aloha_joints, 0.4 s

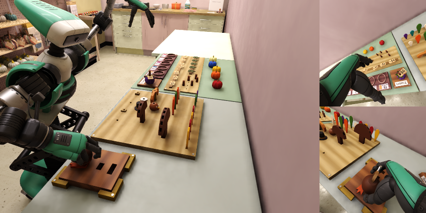R joints 140 123 -91 111 110 -83 -2, 377 -493 50, 1 37 -93, 100 2 2, 64, tips 15 7 125, 24 86 125, 6 86 125, -10 40 66, -22 39 59. L joints 155 47 -81 91 95 -104 45, 519 196 312, 0 0 -100, -100 0 0, 96, tips 15 12 123, 21 -106 124, 4 -106 125, -13 -107 122, -28 -104 102. Torso joints 86. Base. Camera 600 -956 502, 2 86 -52, 100 -1 2
[2.706, 0.822, -1.422, 1.589, 1.662, -1.809, 0.786, 1.00, 0.015, 0.012, 0.123, 0.021, -0.106, 0.124, 0.004, -0.106, 0.125, -0.013, -0.107, 0.122, -0.028, -0.104, 0.102, 2.445, 2.147, -1.580, 1.935, 1.911, -1.451, -0.044, 0.67, 0.015, 0.007, 0.125, 0.024, 0.086, 0.125, 0.006, 0.086, 0.125, -0.010, 0.040, 0.066, -0.022, 0.039, 0.059, 0.086, 0.000, 0.000, 0.000]

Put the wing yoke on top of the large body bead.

[2.705, 0.823, -1.423, 1.591, 1.662, -1.807, 0.786, 1.00, 0.015, 0.012, 0.123, 0.021, -0.106, 0.124, 0.004, -0.106, 0.125, -0.013, -0.107, 0.122, -0.028, -0.104, 0.102, 2.472, 2.093, -1.521, 1.904, 1.921, -1.523, 0.006, 0.67, 0.015, 0.007, 0.125, 0.024, 0.086, 0.125, 0.006, 0.086, 0.125, -0.010, 0.040, 0.066, -0.021, 0.039, 0.060, 0.086, 0.000, 0.000, 0.000]
